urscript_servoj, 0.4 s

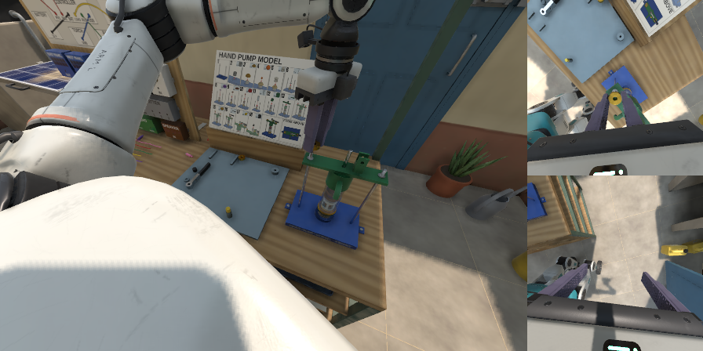R joints 147 73 -112 109 -64 115 -142, 337 -381 367, 0 0 -100, 0 -100 0, 128. L joints 117 43 -103 92 110 -96 131, 478 231 285, -1 0 -100, 99 -13 -1, 29. Torso joints 360. Base. Head 45 46. Camera 128 57 551, 50 49 -71, 70 -71 0
servoj([2.5613, 1.2776, -1.9625, 1.8955, -1.1148, 2.0100, -2.4757]) # right
rq_move(0) # right
servoj([2.0423, 0.7562, -1.7933, 1.6138, 1.9175, -1.6676, 2.2782]) # left
rq_move(198) # left
set_torso([0.360])
set_base([0.000, 0.000, 0.0000])
set_head([0.7803, 0.7942])

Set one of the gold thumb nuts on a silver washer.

servoj([2.0345, 0.7624, -1.7944, 1.6240, 1.9112, -1.6567, 2.2785]) # left
rq_move(255) # left
set_base([0.000, 0.000, -0.0002])
